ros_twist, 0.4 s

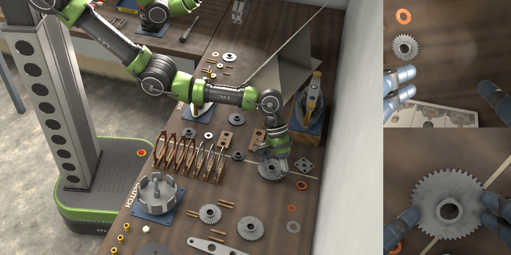R 729 -380 852, -1 1 -100, -49 87 1, 64, tips 0 -38 144, 12 44 147, -12 44 147. L 620 315 977, 0 0 -100, 42 91 0, 67, tips 0 43 145, 12 -42 147, -12 -42 147. Base. Camera 548 -1189 1863, -7 69 -72, 100 9 -1

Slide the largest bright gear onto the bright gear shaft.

right_twist: {linear: {x: -0.084, y: 0.117, z: 0.118}, angular: {x: 0.00, y: 0.00, z: 0.14}}
right_gripper: {position: 0.049}
right_thumb: {thumb_x: 0.000, thumb_y: 0.000, thumb_z: 0.000}
right_index: {index_x: 0.000, index_y: 0.000, index_z: 0.000}
right_middle: {middle_x: 0.000, middle_y: 0.000, middle_z: 0.000}
left_twist: {linear: {x: -0.001, y: -0.001, z: 0.001}, angular: {x: 0.00, y: 0.00, z: 0.00}}
left_gripper: {position: 0.067}
left_thumb: {thumb_x: 0.000, thumb_y: 0.000, thumb_z: 0.000}
left_index: {index_x: 0.000, index_y: 0.000, index_z: 0.000}
left_middle: {middle_x: 0.000, middle_y: 0.000, middle_z: 0.000}
cmd_vel: {linear: {x: 0.000, y: 0.000}, angular: {z: 0.000}}
